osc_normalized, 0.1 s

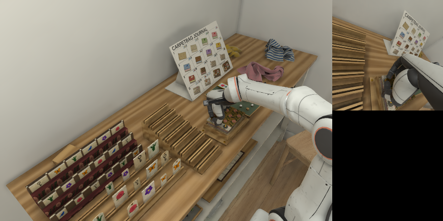R 508 -273 865, 0 1 -100, 80 -60 -1, 0, tips 25 51 154, 26 82 156, 9 64 89, -14 60 80, -31 59 72. Base. Camera 92 474 1634, 52 -56 -65, -75 -66 -3

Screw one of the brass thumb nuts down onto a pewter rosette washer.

[0.003, 0.005, 0.000, -0.002, 0.000, -0.127, 1.00, 0.000, 0.000, 0.000, 0.000, 0.000, 0.000, 0.000, 0.000, 0.000, 0.000, 0.000, 0.000, 0.000, 0.000, 0.000, 0.000, 0.000, 0.000]
